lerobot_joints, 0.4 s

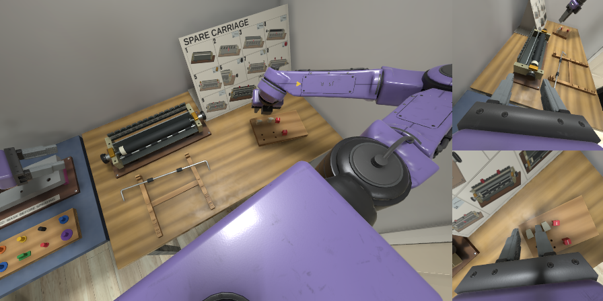R joints 87 95 71 128 32 80 58, 410 -425 909, 29 -22 -93, -62 -79 -1, 32. L joints 109 33 20 66 52 -79 78, 595 218 969, 5 -87 -50, -100 -5 0, 56. Torso joints 804. Base. Head -36 63. Camera 101 -37 1500, 37 -27 -89, -59 -81 0
{"right_j1.pos": 87.3, "right_j2.pos": 94.8, "right_j3.pos": 70.8, "right_j4.pos": 127.6, "right_j5.pos": 32.0, "right_j6.pos": 79.8, "right_j7.pos": 57.9, "right_grip.pos": 34, "left_j1.pos": 108.7, "left_j2.pos": 32.7, "left_j3.pos": 20.1, "left_j4.pos": 65.8, "left_j5.pos": 52.3, "left_j6.pos": -78.8, "left_j7.pos": 77.7, "left_grip.pos": 60, "t1.pos": 803.6, "forward.pos": 0.0, "left.pos": 0.0, "turn_left.pos": 0.0, "pan.pos": -36.0, "tilt.pos": 62.8}

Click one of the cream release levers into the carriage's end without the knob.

{"right_j1.pos": 85.3, "right_j2.pos": 93.2, "right_j3.pos": 67.5, "right_j4.pos": 126.8, "right_j5.pos": 27.4, "right_j6.pos": 75.2, "right_j7.pos": 63.1, "right_grip.pos": 34, "left_j1.pos": 108.7, "left_j2.pos": 32.7, "left_j3.pos": 20.0, "left_j4.pos": 65.8, "left_j5.pos": 52.3, "left_j6.pos": -78.8, "left_j7.pos": 77.7, "left_grip.pos": 60, "t1.pos": 803.6, "forward.pos": 0.0, "left.pos": 0.0, "turn_left.pos": 0.0, "pan.pos": -36.0, "tilt.pos": 62.8}
